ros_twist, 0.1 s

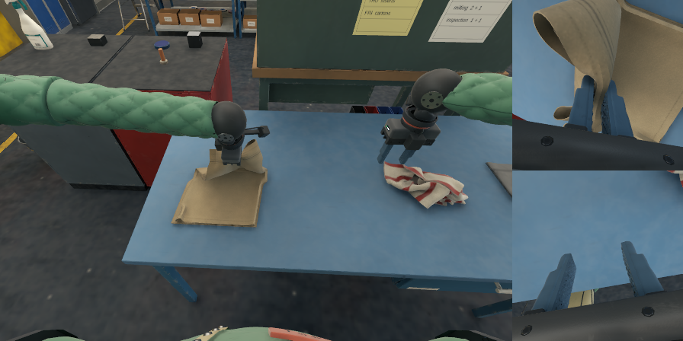R 585 -379 1033, -1 0 -100, -4 -100 0, 50. L 635 60 987, 35 -2 -94, -94 4 -35, 10. Base. Head 0 50. Camera 139 -3 1522, 64 0 -77, 0 -100 0

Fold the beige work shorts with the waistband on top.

right_twist: {linear: {x: 0.000, y: 0.000, z: 0.000}, angular: {x: 0.00, y: 0.00, z: 0.00}}
right_gripper: {position: 0.050}
left_twist: {linear: {x: -0.095, y: 0.005, z: -0.059}, angular: {x: 0.01, y: -0.17, z: 0.00}}
left_gripper: {position: 0.005}
cmd_vel: {linear: {x: 0.000, y: 0.000}, angular: {z: 0.00}}
head: {pan: 0.00, tilt: 0.00}
